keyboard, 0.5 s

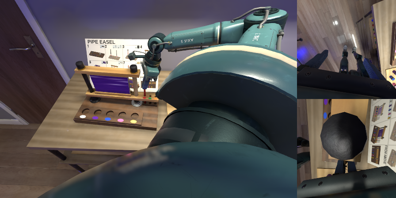R -19 429 470, -25 97 -5, -20 0 98, 8. L -388 257 -33, 0 100 0, 56 0 83, 110. Base. Head -56 48. Camera 593, 0 74 67, 100 0 0

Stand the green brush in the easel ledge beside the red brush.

R> z14
